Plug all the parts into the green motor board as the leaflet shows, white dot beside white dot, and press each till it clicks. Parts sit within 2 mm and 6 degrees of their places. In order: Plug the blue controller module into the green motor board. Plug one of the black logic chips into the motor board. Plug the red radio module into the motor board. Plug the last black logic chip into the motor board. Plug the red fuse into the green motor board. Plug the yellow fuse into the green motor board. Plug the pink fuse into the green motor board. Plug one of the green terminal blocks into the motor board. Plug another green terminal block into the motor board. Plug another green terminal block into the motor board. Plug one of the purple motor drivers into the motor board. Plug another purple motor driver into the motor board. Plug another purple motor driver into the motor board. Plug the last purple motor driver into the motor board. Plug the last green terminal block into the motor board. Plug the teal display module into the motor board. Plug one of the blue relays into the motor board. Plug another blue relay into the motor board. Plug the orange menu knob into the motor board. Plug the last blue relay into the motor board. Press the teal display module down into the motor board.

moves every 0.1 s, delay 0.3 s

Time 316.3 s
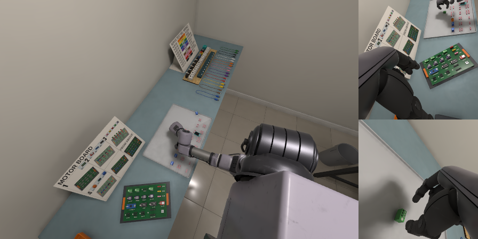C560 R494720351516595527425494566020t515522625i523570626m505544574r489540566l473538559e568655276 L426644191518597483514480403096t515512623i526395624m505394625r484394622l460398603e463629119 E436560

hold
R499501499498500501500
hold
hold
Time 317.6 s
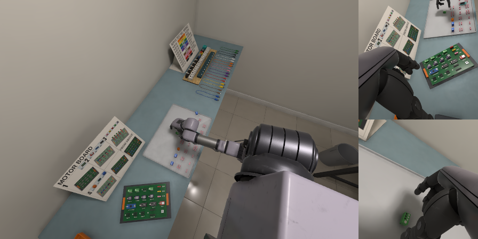C560 R494718351500600500424500565053t515504626i524590628m505553607r489540566l473538559e577650290 L426644191517597483514480403096t515512623i526395624m505394625r484394622l460398603e463629119 E436560

hold
hold
hold
hold
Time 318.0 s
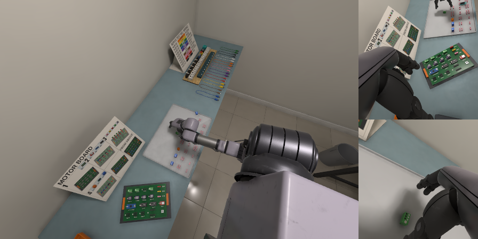C560 R494718351500600500424500565096t515488623i526605624m505605626r489540566l473538559e577650290 L426644191517597483514480403096t515512623i526395624m505394625r484394622l460398603e463629119 E436560

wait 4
R500501500500495500500t500506501i500496501m500499500
R500501500500489500500t500510501i499492501m500495500
R501502500500480500500t500512501i499489501m500492500
R501504500500472500500t500511500i499489500m500490500
R501504501500467500500t500511500i499490500m500489500
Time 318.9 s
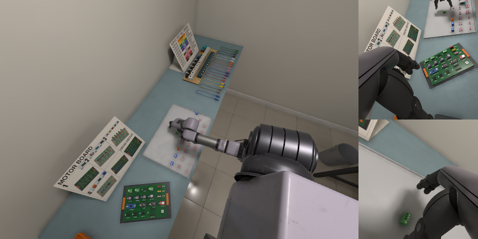C560 R494719351500600500421500561096t515491624i526603625m505606625r489540566l473538559e578650291 L426644191517597483514480403096t515512623i526395624m505394625r484394622l460398603e463629119 E436560

R500504502500466500500t500511500i499490500m500489500
R500504501499466500500t500511500i499489500m500489500
R500504500499465500500t500511500i499489500m500489500
R500503501499464501500t500512500i499489500m500489500
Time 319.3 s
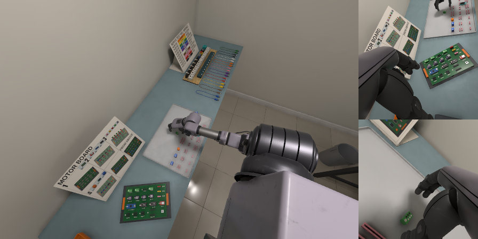C560 R495720351501600500403501525071t515505624i524589625m505593625r489540566l473538559e580646299 L426644191517597483514480403096t515512623i526395624m505394625r484394622l460398603e463629119 E436560

R500504501499465501500t500510500i499489500m500489500
R500504501499465500500t500509500i499490500m500489500
R500504500500466500500t500503500i500495500m500489500
R500503500500466500500t500502500i500497500m500495500
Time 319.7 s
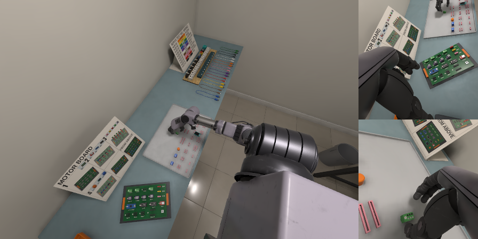C560 R495722351500600500403500474044t515519624i523575625m505579625r489540566l473538559e575643310 L426644191517597483514480403096t515512623i526395624m505394625r484394622l460398603e463629119 E436560

R500502500499468499500t500502500m500496500
R499502501499476499500t500501500i500498500m500499500
R500503500500484499500t500501500i500498500m500498500r500500498l500500499
R501503499500492499500t500501500i500499500m500499500r500499500l500500501
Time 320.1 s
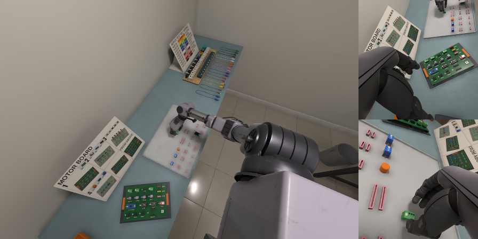C560 R495724352499600501424500435029t515524624i522568625m505568625r489540566l473538559e562643316 L426644191517597483514480403096t515512623i526395624m505394625r484394622l460398603e463629119 E436560

Rt500502500i500499500m500499500l500500499
Ri500501500r500500501l500500501
Rt500501500
hold
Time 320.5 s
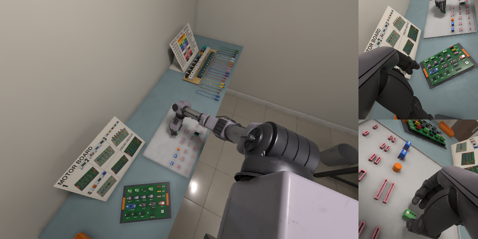C560 R495725352500600500443500418026t515525624i522566625m505567625r489540565l473537559e552643317 L426644191517597483514480403096t515512623i526395624m505394625r484394622l460398603e463629119 E436560

R500503500
R501507500
R501510500500501500500
R500511501
R500509501
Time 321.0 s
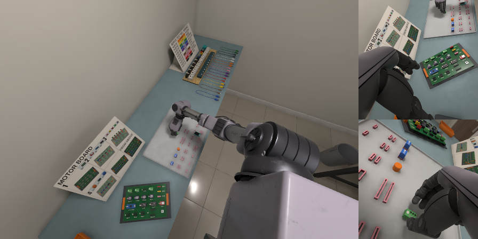C560 R495726352500600500443500418025t515527624i522567625m505566625r489540566l473538560e552643317 L426644191517597483514480403096t515512623i526395624m505394625r484394622l460398603e463629119 E436560

R500505500
hold
hold
hold
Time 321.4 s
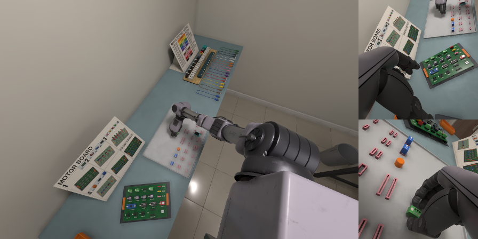C560 R495730352500600500442500418025t515527624i522567625m505566625r489540566l473538560e548643317 L426644191517597483514480403096t515512623i526395624m505394625r484394622l460398603e463629119 E436560

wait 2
Rt500503500i500496500m500497500
Rt500504500i499495500m500495500
Rt500504500i499494500m500495500
Rt500504500i499494500m500495500
Rt500504500i499494500m500495500
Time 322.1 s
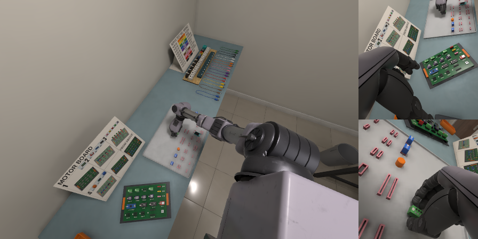C560 R495730352500600500442500418024t515527624i522566626m505566625r489540566l473538560e548643317 L426644191517597483514480403096t515512623i526395624m505394625r484394622l460398603e463629119 E436560

Rt500504500i499494500m500495500
Rt500499500i500498500m500497500
Rt500508498i500495498m500497498r500500499l500500499
Rt501516494i499492496m500494496r500500497l500500497
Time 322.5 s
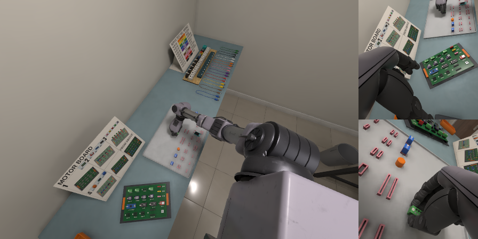C560 R495730352500600500442500418013t515532624i522559626m505560625r489540566l473538560e548643317 L426644191517597483514480403096t515512623i526395624m505394625r484394622l460398603e463629119 E436560

Rt502523491i499490495m500492495
R499498500t503521492i499490496r500500497
R499495500i499489496m500491496r500500497l500500498
R500489500i499488496m500490496l500500498
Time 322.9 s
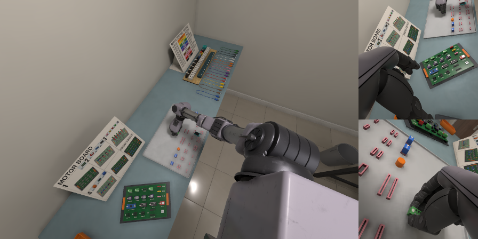C560 R495730352500600500442500418010t515532624i521557625m505558625r489540565l473538559e548643317 L426644191517597483514480403096t515512623i526395624m505394625r484394622l460398603e463629119 E436560

R501482500t502519493r500500497l500500498
R501476501r500501497l500500498
R500475501
R500480500r500501497l500501498
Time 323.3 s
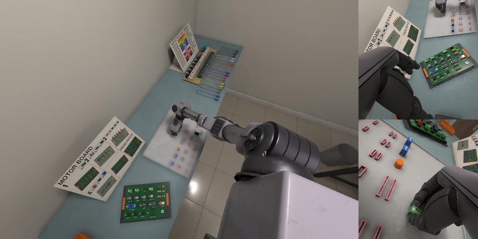C560 R495728352500600500442500418009t515534624i521558625m505558625r489540562l473538556e550643317 L426644191517597483514480403096t515512623i526395624m505394625r484394622l460398603e463629119 E436560

hold
hold
R499500500r500501499l500501498
hold
